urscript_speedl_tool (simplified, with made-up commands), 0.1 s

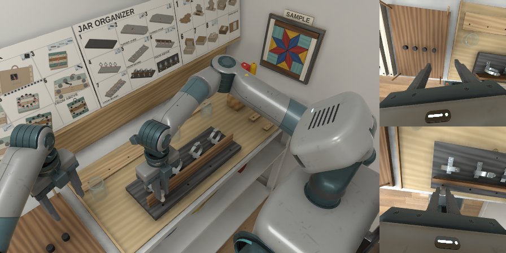R -92 776 519, 0 100 0, 71 0 70, 19. L -346 702 433, 0 100 0, 51 0 86, 77. Base. Camera 887, 0 68 73, 100 0 0

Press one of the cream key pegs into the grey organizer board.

right: speedl(in_tool([0.000, 0.001, 0.033, 0.04, 0.05, 0.00]), a=5)
right: rq_move(255)
left: speedl(in_tool([0.000, 0.000, 0.000, 0.00, 0.00, 0.00]), a=5)
left: rq_move(102)
set_base([0.000, 0.000, 0.00])
